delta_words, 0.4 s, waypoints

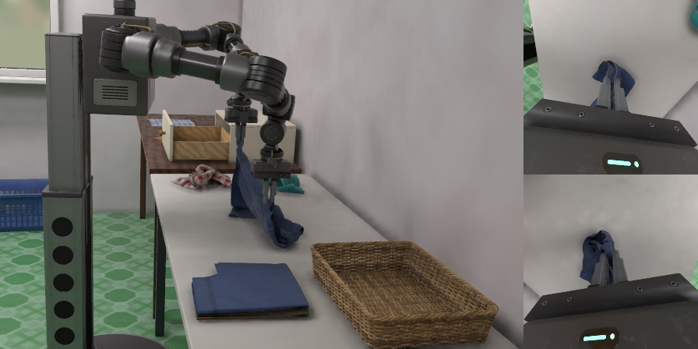R 52 510 1719, 0 100 0, -98 0 -21, 9. L -54 421 2134, 0 100 0, 96 0 29, 4. Base. Camera 666, 1 24 97, 100 -6 0

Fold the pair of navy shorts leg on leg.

R right 22 up 38 away 5 tipaway 0 close 2 L right 27 up 51 away 7 cw 2 open 1 B500500500
